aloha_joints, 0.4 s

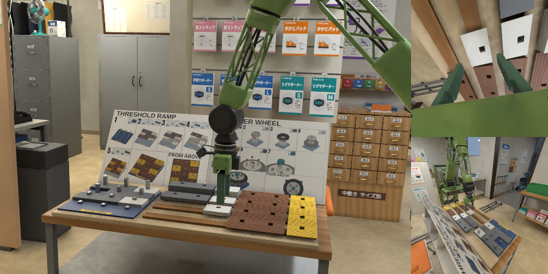R joints 6 39 123 0 18 -6, 716 -69 70, 1 0 -100, 1 -100 0, 70. Torso joints 586. Base. Camera 491 1097 478, 23 -95 -19, -97 -24 3
[0.105, 0.680, 2.142, -0.002, 0.313, -0.110, 0.67, 0.586, 0.000, 0.000, 0.000]

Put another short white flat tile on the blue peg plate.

[0.104, 0.700, 2.159, -0.002, 0.282, -0.110, 0.67, 0.586, 0.000, 0.000, 0.000]
